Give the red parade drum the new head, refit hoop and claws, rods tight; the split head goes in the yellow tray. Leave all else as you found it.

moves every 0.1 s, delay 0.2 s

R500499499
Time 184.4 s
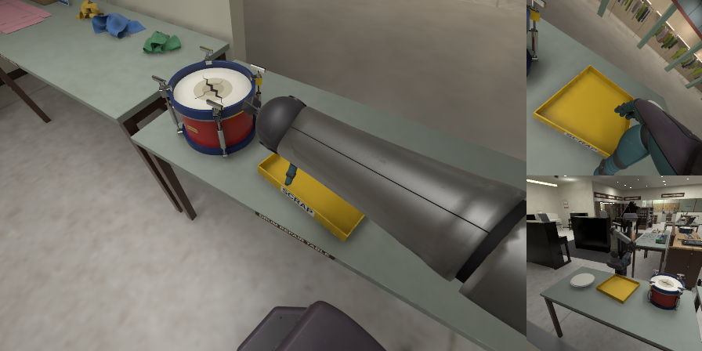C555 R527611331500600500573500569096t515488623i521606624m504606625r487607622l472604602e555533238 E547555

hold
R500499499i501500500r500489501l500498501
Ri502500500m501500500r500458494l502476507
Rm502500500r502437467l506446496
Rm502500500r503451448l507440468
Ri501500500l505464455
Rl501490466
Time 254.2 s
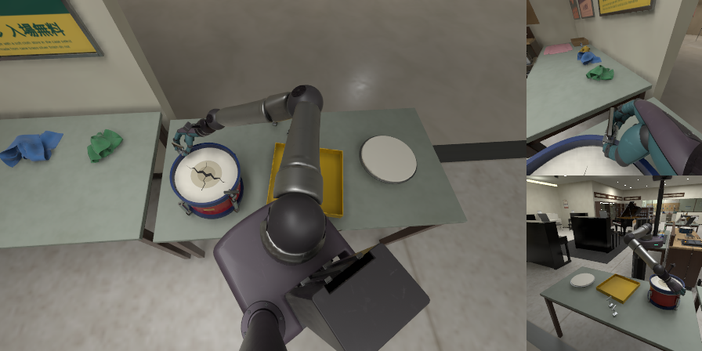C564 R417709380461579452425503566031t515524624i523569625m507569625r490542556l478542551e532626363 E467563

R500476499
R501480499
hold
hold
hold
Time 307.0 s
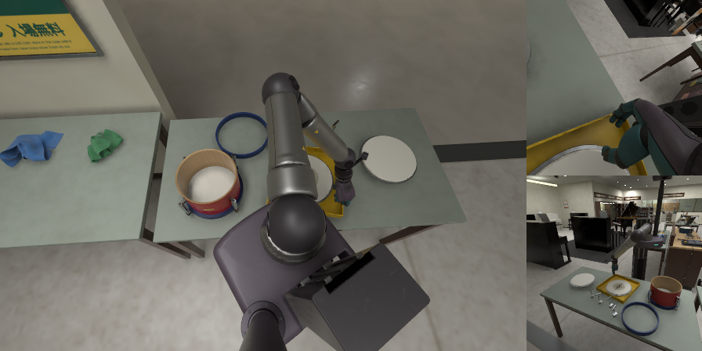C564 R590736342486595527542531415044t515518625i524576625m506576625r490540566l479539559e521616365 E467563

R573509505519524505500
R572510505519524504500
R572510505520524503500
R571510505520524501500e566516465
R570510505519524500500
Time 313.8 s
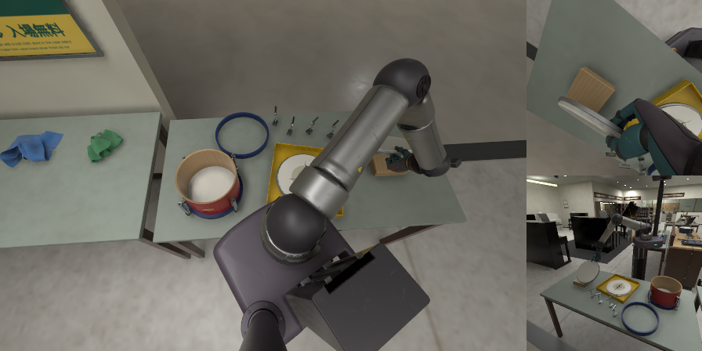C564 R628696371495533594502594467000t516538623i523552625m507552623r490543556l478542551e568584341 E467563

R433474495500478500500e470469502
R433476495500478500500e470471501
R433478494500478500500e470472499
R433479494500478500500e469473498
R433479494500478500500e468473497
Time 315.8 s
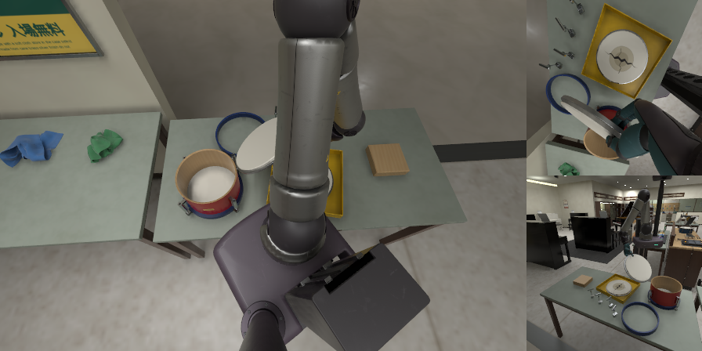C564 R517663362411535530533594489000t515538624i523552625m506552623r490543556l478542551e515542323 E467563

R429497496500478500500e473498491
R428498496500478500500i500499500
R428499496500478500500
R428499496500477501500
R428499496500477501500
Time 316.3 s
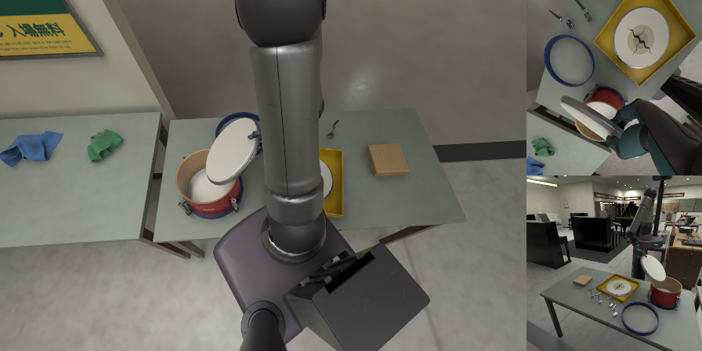C564 R488662360407536502536593500000t515538624i524553625m506552623r490543556l478542551e504540319 E467563

R428499496501478501500
R428500495501478500500
R431505495501479500500
R447521496500484500500
R465536498500489500500
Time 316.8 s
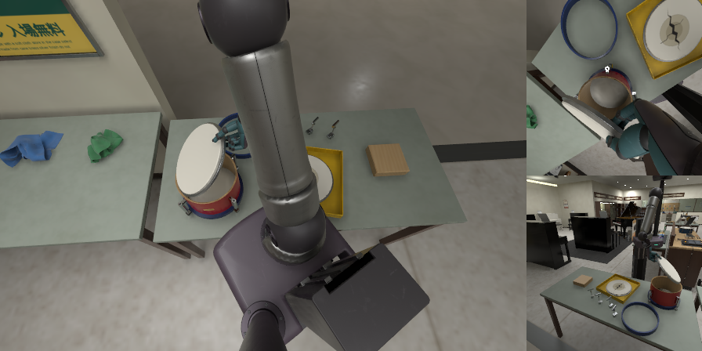C564 R459662358411536473534593511000t515538623i524553625m506552623r490543556l478542551e494543319 E467563

R483534499
hold
hold
hold
hold
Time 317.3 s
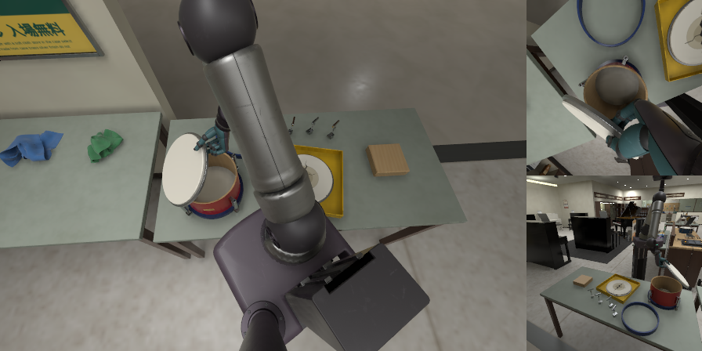C564 R448672356415536461533593515000t515538623i524553625m506552623r490543556l478542551e488551326 E467563

hold
hold
hold
R503499499
hold
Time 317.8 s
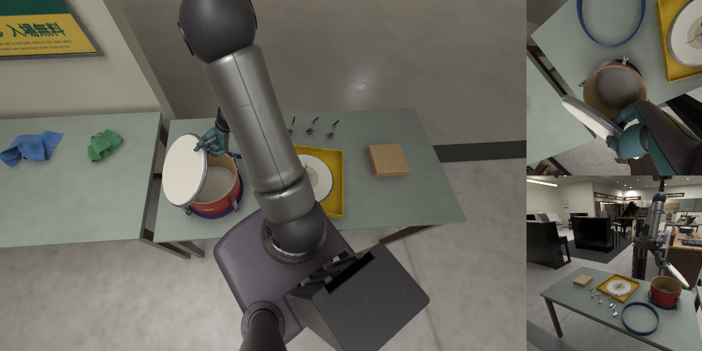C564 R447673356415536462533593515000t515538623i524553625m506552623r490543556l478542551e488551326 E467563

hold
R502499500500500501500t499511496
R501499500e497502500
hold
hold
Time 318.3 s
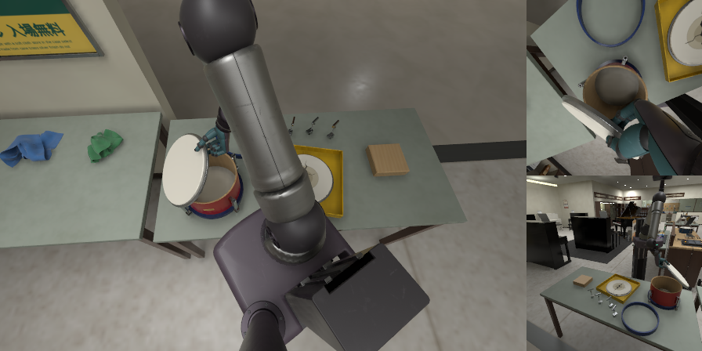C564 R448673356415536462532593515000t515538623i524553625m506551623r490543556l478542551e488551326 E467563

R506506501501500500500
R512512503503500500500
R515515504504500500500
R515514504
R513511504502500501500
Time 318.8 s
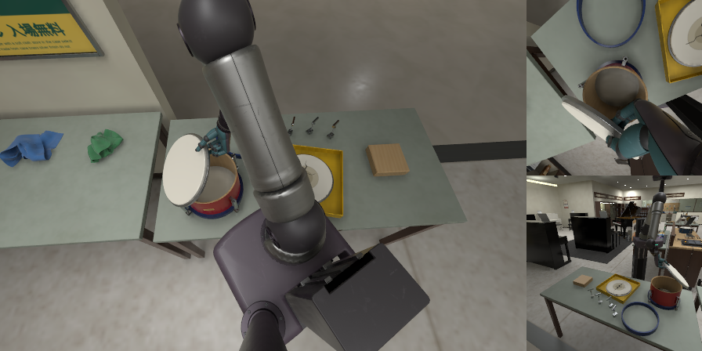C564 R450675357415536462532593517000t515538624i524553625m506551623r490543556l478542551e488552328 E467563

R511509503t499508497i500499499m499493496
R509505503501500499500t500503499i500499500m500498499
R507502502t500499500i500501500m500501500
R507500502500501497500t500497500i500503500m500504500
R508501502500501497500t500499500i500501500m500501500
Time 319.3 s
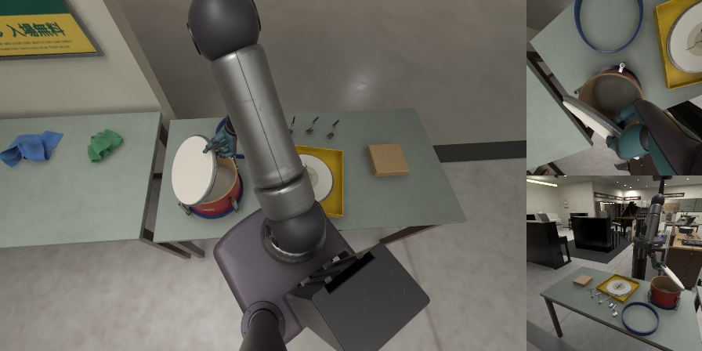C564 R454679359415538463532593519001t515537624i524553625m506552623r490543556l478542551e489554331 E467563

R512505503500501497500t500498500i500503500m500502500
R515510504500501497500t500494500i500508500m500507501r500500501l500500501
R518516506500501497500t500485500i499518499m500518501r500497503l500500503
R520520507501501496500i499521499m500517502r500498506l500499503
R520525507501502496500i499517498r500499504l501498505
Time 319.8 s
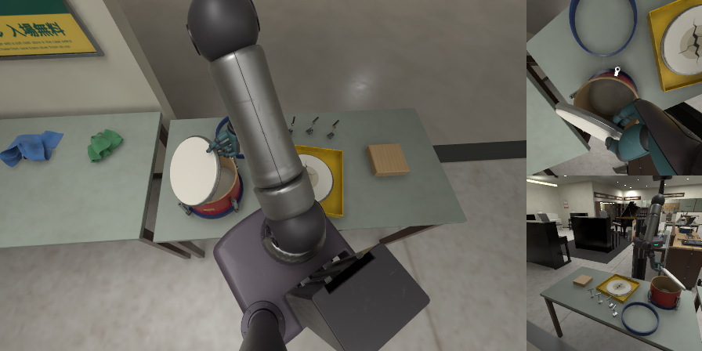C564 R458681360416541464536591519014t515531624i524561625m506559624r490543557l478542552e489556333 E467563

R520527507t500497501i500510499r500500503l501498504
R519530506500501497500i500504500m500502500r500500502l500500503
R518531506500501497500i501495501r500500502l500500502
R516532505500501496500i501492502r500500502l500500502
R514531504500501496500r500500502
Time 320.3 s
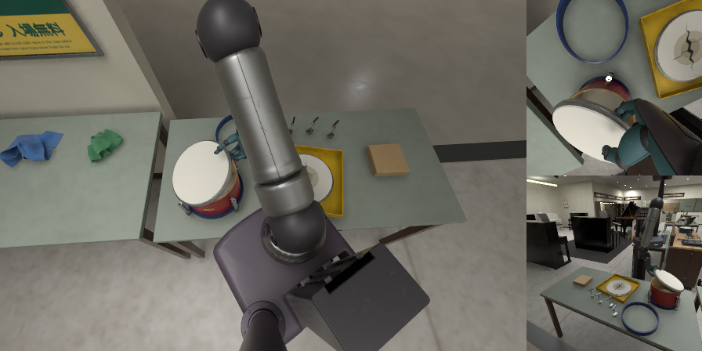C564 R465692363417545466541589519044t515520625i523583624m506574625r490541563l478540558e490563341 E467563

R511530504501502496500i500495500r500500502e496523515
R510527503e496522513
R510520502501501498500i499497500e498517510
R510513503e501511508
R510508503e503507506
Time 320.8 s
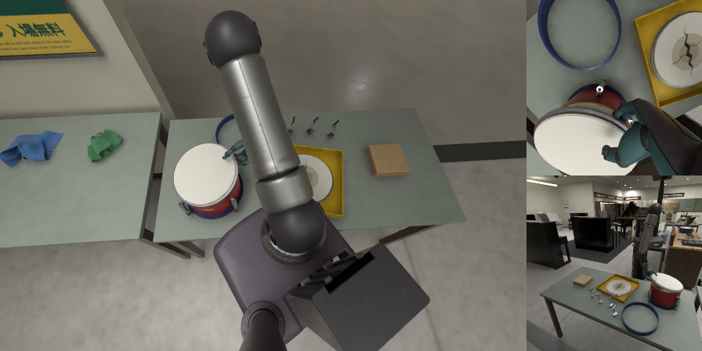C564 R470704365419549467545587518039t515520625i524574625m506574625r490541566l478539559e489572347 E467563

R510507503e504508506
R508511502i501500500e503511508
R505516501e502514509
R502521500e502518511
R501523499i500501499e502520511
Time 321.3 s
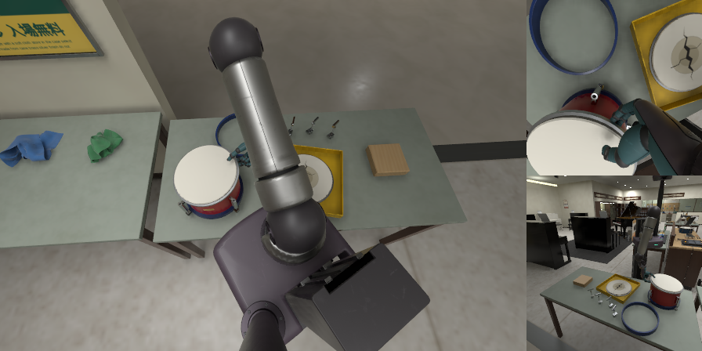C564 R474709367419549468546587519039t515520625i524573626m506574625r490541566l478539559e490576350 E467563

R503519500e503517509
R506514501e503512507
R513508504i499500500e506508506
R521503508e510506506
R528498511e514503506
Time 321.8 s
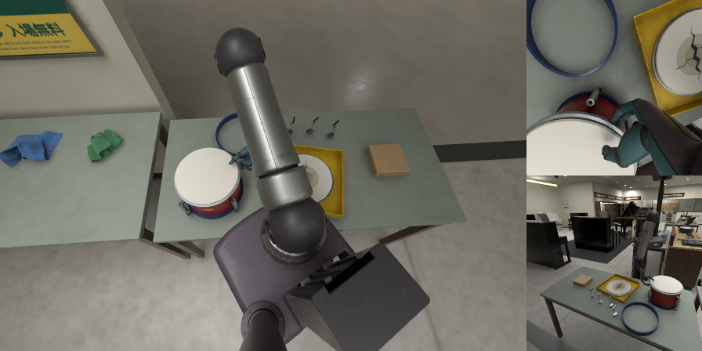C564 R475716367419549468546587519039t515520625i524574625m506574625r490541566l478540559e492582353 E467563

R531495511
R524494508
R515496505
hold
R502499500
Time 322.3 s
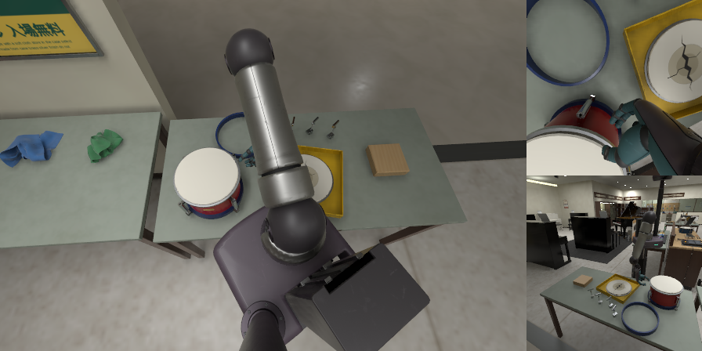C564 R484716371419549468546587519039t515520625i523574625m506574625r490541566l478539559e497583355 E467563

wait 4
R500500499
hold
hold
R503502506501511494500t500504499i501497500m500496500
R506505513503522489500
R509511518503530484500t500501499i500500501m500499500
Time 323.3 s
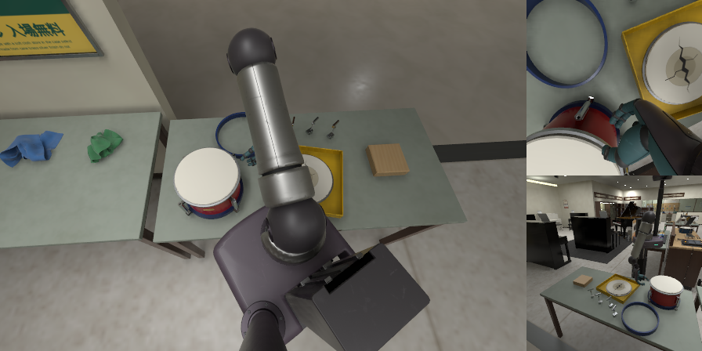C564 R485716372419550470547586518038t515521625i523573625m506573625r490541566l478540559e496583355 E467563

R509517520503533483500t500505499i500499500m500499499
R509522522501534482500t500501500i500498500m500499500
R508525523500535482500t500504500m500497500
R508525523498535482500t501509498i499495499m500494499r500500497l501500498
R508525523497535482500t500501500i500499500m500499500r500499500l501500500
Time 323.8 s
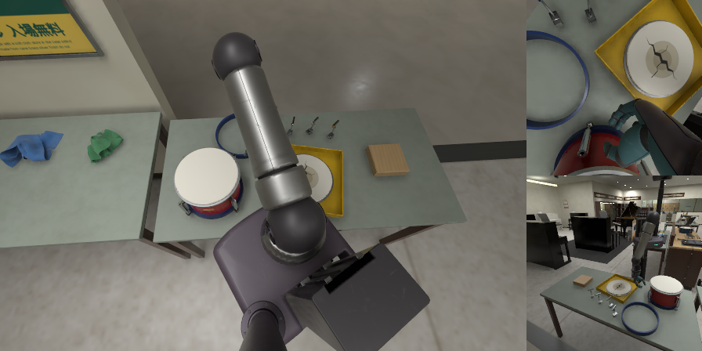C564 R489723381428569505569573494030t515525624i524570625m506570625r490541566l478540559e486586352 E467563

R508525524495535483500t500495501i500501500m500502500r500500501
R507525525493535483500m500503501r500500502
R507526526491535484500
R507526526490535485500
R508526527489536486500
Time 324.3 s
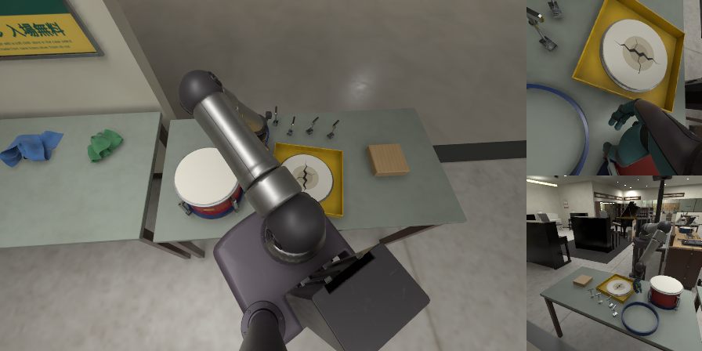C564 R493734392454585527571553454031t515524624i524570625m506570625r490540566l479539559e465605345 E467563

R508525525488534487500
R507518518491525491500
hold
hold
hold
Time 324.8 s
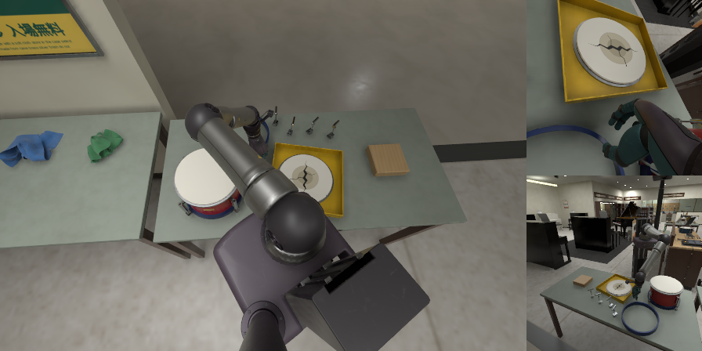C564 R496744401480594528554535423031t515523624i524570625m506570625r490540566l479539559e465626346 E467563

hold
hold
R499507502500500500500e501512499
R498515505e505519500
R496521507
R496522507t500505500i500496500m500495500
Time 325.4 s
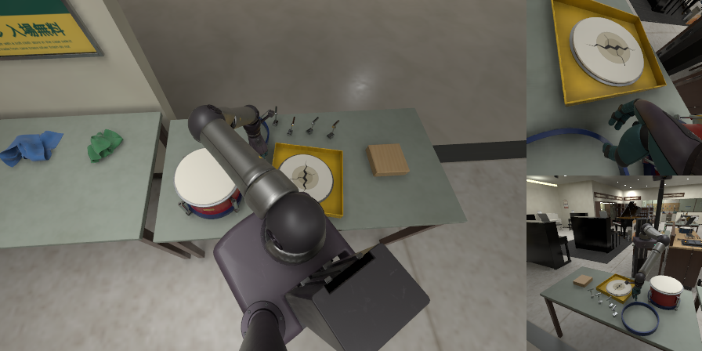C564 R496745402481594528553534422031t515523624i524570625m506570625r490540566l479539559e466629346 E467563

R497519506
R498514504t500505500i500496500m500495500
R499508502t500504500i500496500m500495500
Rt500504500m500495500
Rt499504500i500496500m500495500
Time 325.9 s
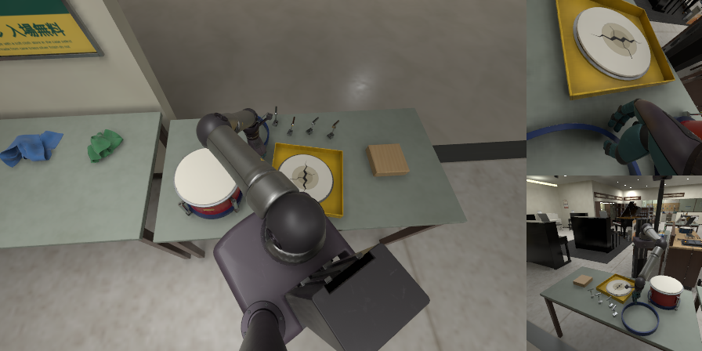C564 R495753404481594528553534422021t515529624i524566625m506564625r490540566l479539559e469636347 E467563

Rt499504500i500496500m500495500
Rt500504500i500496500m500495500
Rt500504500i500496500m500495500
Rt500499500i500496500m500500499
Ri500496500m500501499
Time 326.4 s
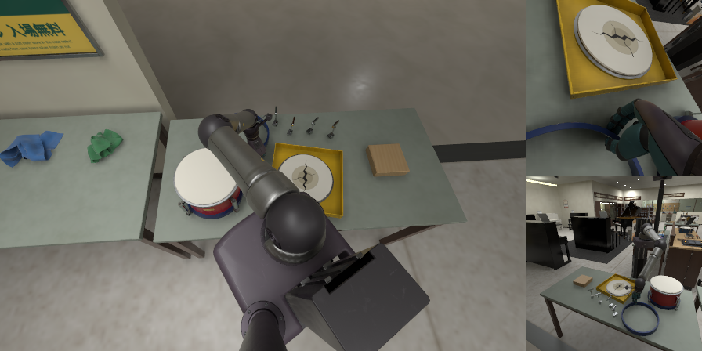C564 R495753405481594528553534422009t515534624i524559625m506557626r490540566l479539559e470636347 E467563

Ri500496500
Rt500502500i499500500
Rt501510498i499498499m500496499r500500499l500500499
Rt502517494i499494497m500493497r500500497l500500497
R501497499t502520492i498491496m500491496
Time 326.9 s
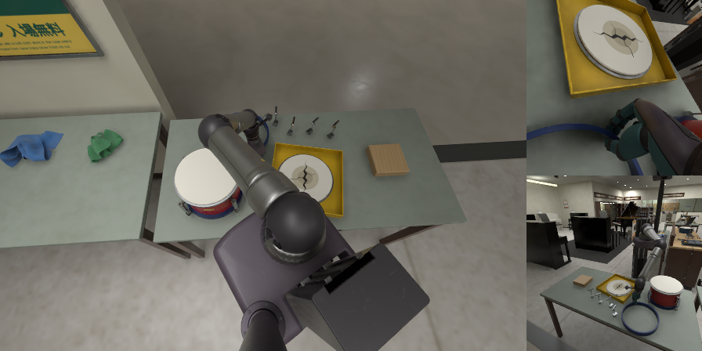C564 R495753405481594528553534422008t515534625i523556625m506557625r490540566l479539559e470636347 E467563

R501492499t502518493i498491496m499491496r500500497l500500497
R501485500i498490497r500500497
R500479500i499491497r500500497l501501498
R500473500t502519493r500500497l501501498
R500469499
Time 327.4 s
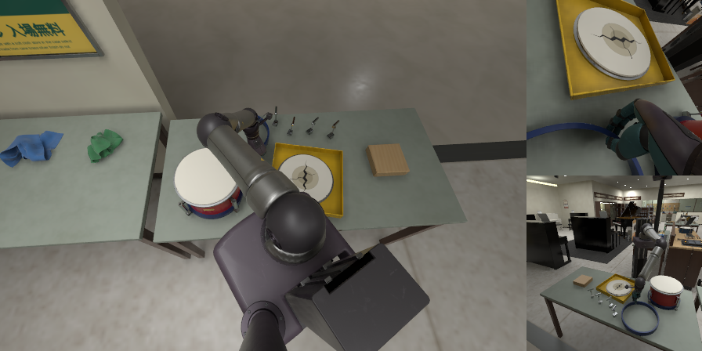C564 R495750405481594528553534422005t515535624i523555625m506556625r490540561l479540555e469633347 E467563

R500471499501500500500r500501497l500500498
R501480499
R501490499
Rr499501499l500501499
hold
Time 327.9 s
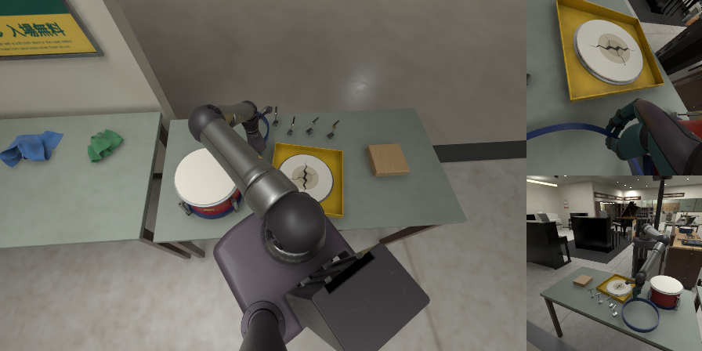C564 R495741405481594528553534422005t515535624i524555625m506556625r491541557l479540552e466626346 E467563

hold
R501477500r500501499
R501454500e489468494
R500435499501499501500
R499429495501498501500
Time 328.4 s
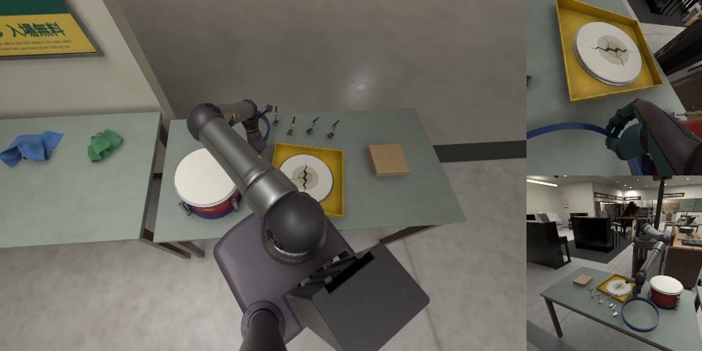C564 R495735404481594528553534422006t515535624i524555625m506556625r490542556l479541551e464622345 E467563

R498429490501495501500
R497431485501491501500
R494440476501486501500e481450470
R492452469501482501500
R490468463501479501500
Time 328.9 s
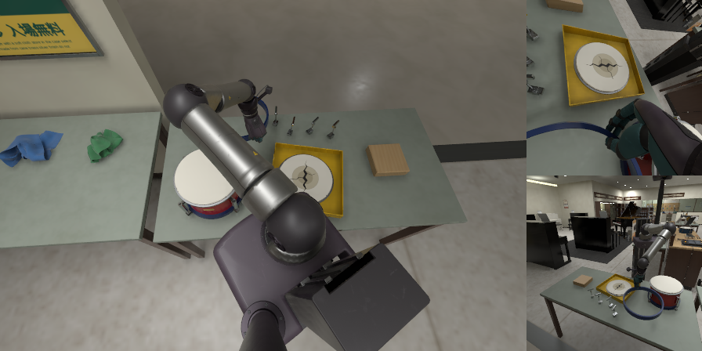C564 R494708401478594527559535427006t515535624i524555625m506556625r490542556l479541551e458600338 E467563

R489482461501476501500
R489492459501475501500
R488497459502475501500
R488499459502475502500
R489499459501475502500
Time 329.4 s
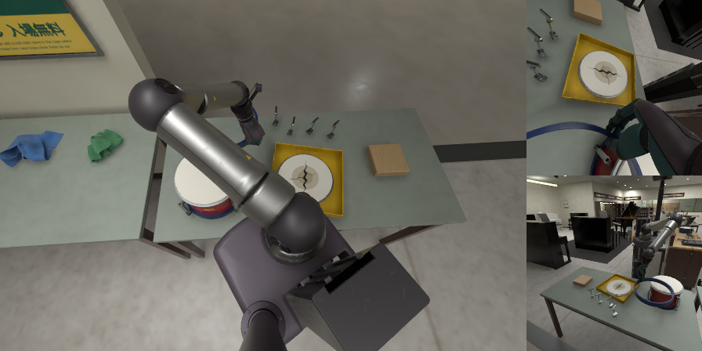C564 R489700385469593520579536450006t515535624i524555625m506556625r490542556l479541551e451587324 E467563

R489499459500475502500
R489499459500475502500
R488500460500475502500
R489500460501476502500
R490502463501477502500
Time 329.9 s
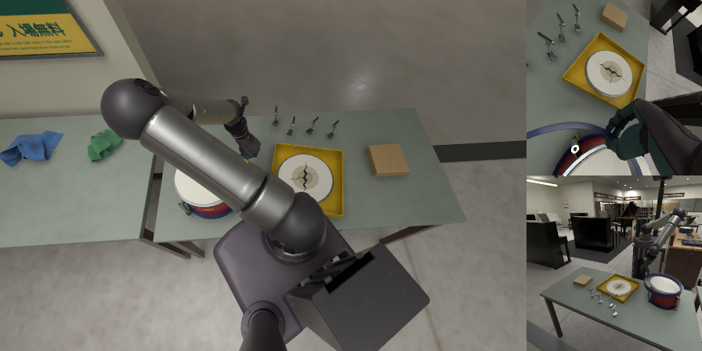C564 R483700369463592508590538480006t515535624i524555625m506556625r490542556l479541551e450577314 E467563

R491506467500480502500
R494515476500486502500
R497522486500492501500
R499519494500496501500
hold
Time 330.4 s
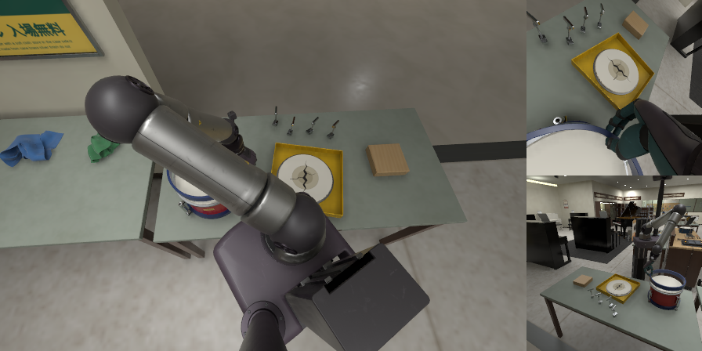C564 R479704357460592499592540503006t515535624i524555625m506556625r490542556l479541551e450573310 E467563

hold
R501500499
hold
hold
hold
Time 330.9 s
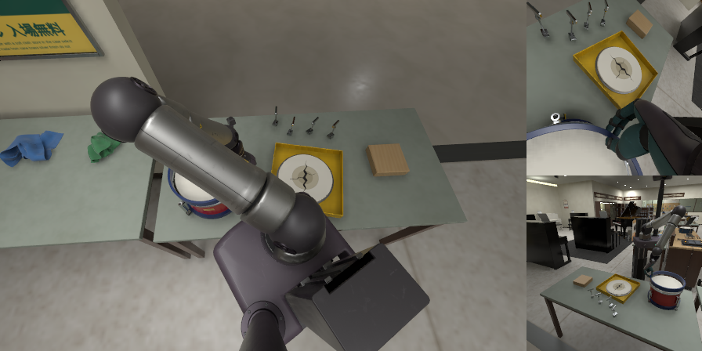C564 R479707356460592498592540505006t515535624i524555625m506556625r490542556l479541551e450575311 E467563

hold
R502499501
hold
hold
hold
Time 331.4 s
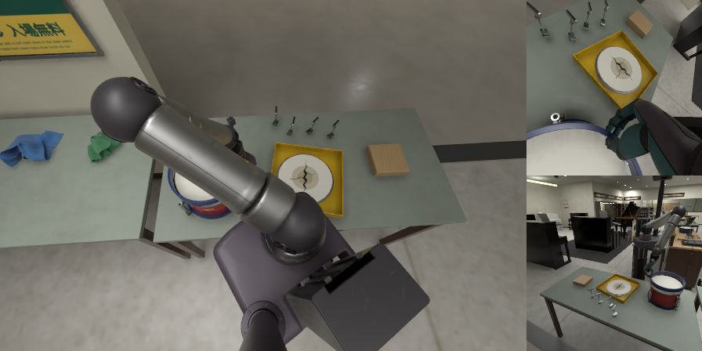C564 R479707356460592498592540504006t515535624i524555625m506556625r490542556l479541551e450575312 E467563

hold
R502503500e498504501
R502506500500500502500t501520493i498492497r500501499l500500499e499506505
R502509500e500507508
R502509500e502505509
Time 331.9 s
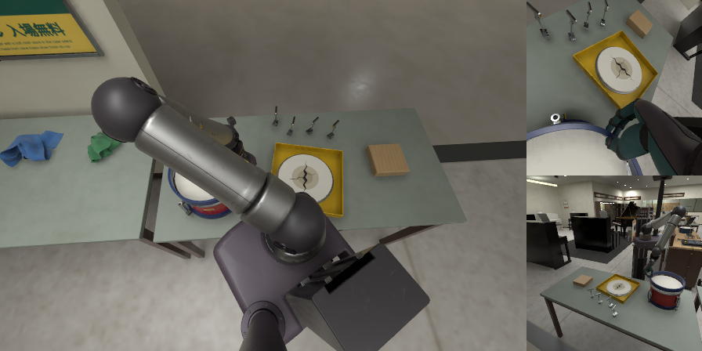C564 R479708357460592498592540505006t515535624i524555625m506556625r490542556l478542551e449576312 E467563

R502509500e502505509
R501508499e501505507
R501507499e501504506
R501506499e501503506
Re501501504
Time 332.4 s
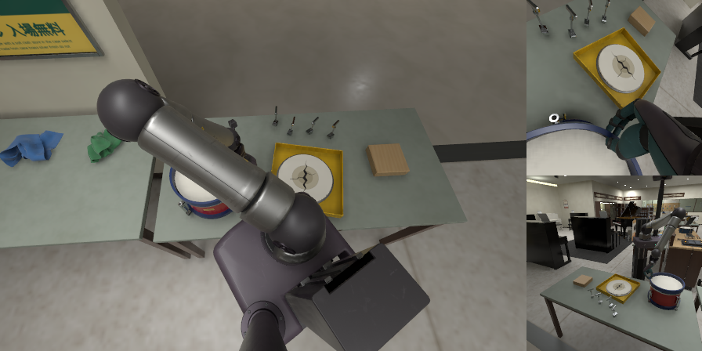C564 R480712356460591498591540504006t515535624i523555625m506556625r490543555l478542550e449578314 E467563

Re501500503
Re502500503
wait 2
R501500500500500500500t500510497i499496499m500496498
Rt500501500i500500501m500500501
Rt500498500i500502500m500502500
Rt500496500i500504500m500505500
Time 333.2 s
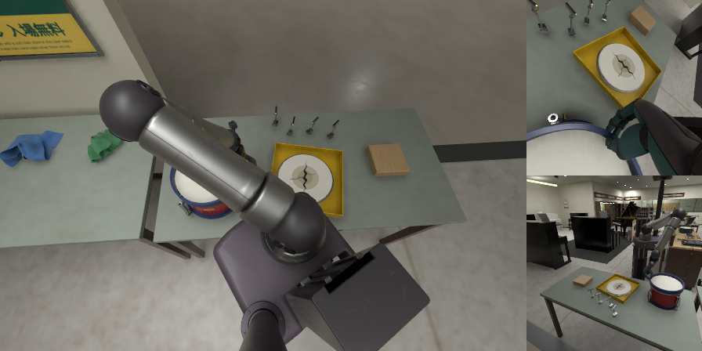C564 R480713356460592498591540504006t514534625i523555625m506556625r490543555l478542550e449579314 E467563

Rt500491499i501513500m500511500r500499502l500499501
Rt501487499i500516499m500514500r500498506l500499503
Rt501492500i500511500r500499504l501498506
Rr500497504l500500504
Rr500498504l500500502
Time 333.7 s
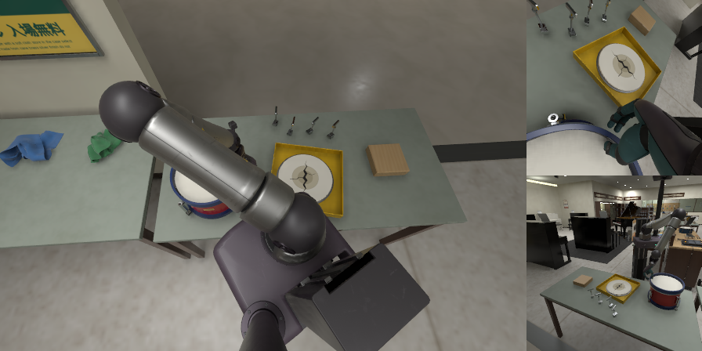C564 R480713357460592498591540504032t515523624i524570625m506569625r490541559l478540553e449579315 E467563

Rl500500502
R502496500
R505491500r500500502
R509481500l500500502
R514470500r500501501
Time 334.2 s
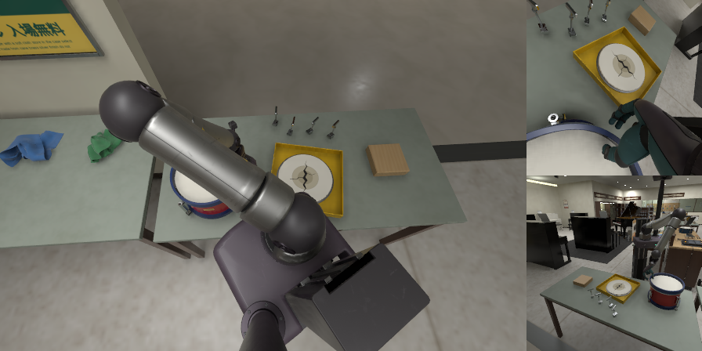C564 R480712357460592498591540504036t515521625i524572626m506572625r490539564l478540557e449578315 E467563

R515469500r500501501l501500501
R511478500l501499501
hold
Rm501500501
hold
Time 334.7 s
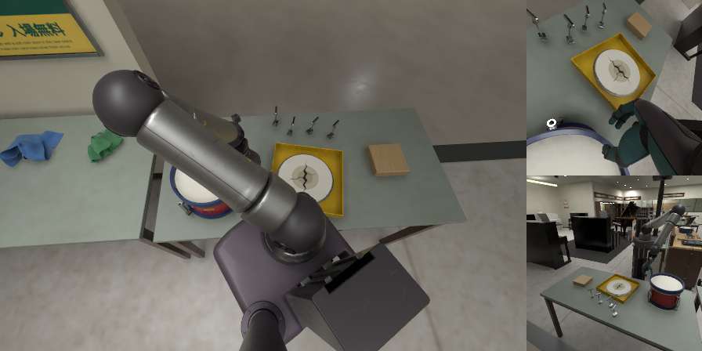C564 R484703357460591498591540505036t515521625i524572626m506572625r490540566l479539559e452571312 E467563

hold
R521503509503498499500t500493500i500507500m500507500
R539507519506496498500
R556511526509495497500
R561513529510495496500
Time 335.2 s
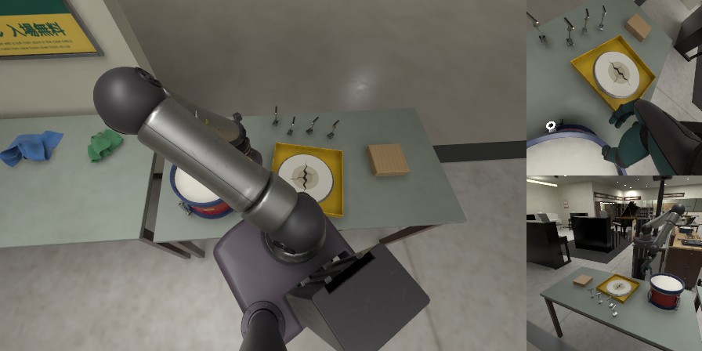C564 R489703359461592500592539507046t515516625i524577626m507578626r490540566l479539560e455571316 E467563

R563513529511494496500
R563513529511494496500
R563513530511494496500
R563512530512495496500e604502550
R563512530512495497500
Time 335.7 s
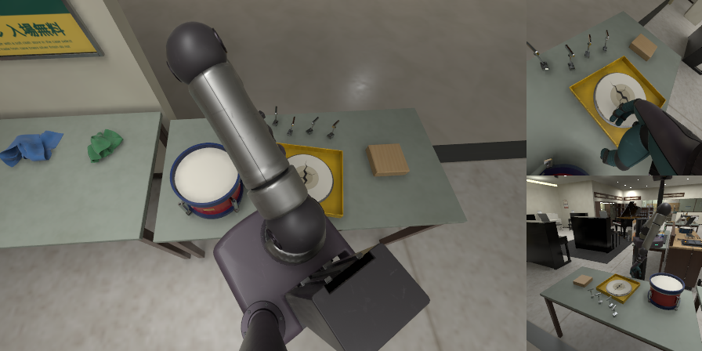C564 R512709371465593509592533520050t515514625i524579626m507579626r490540566l479539560e483569342 E467563

R562513530512495497500
R562513530512494498500
R562513530512494497500
R562513529512494498500
R562513528512495498500
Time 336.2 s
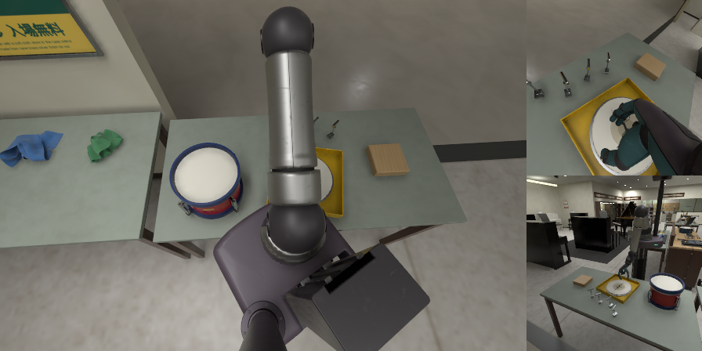C564 R537715384468592521591525532050t515514625i524579626m507579626r490540566l479539560e520574354 E467563

R562514528511495498500
R562514529511495498500
R562514529512494498500
R562513528512494498500
R563513528512494498500
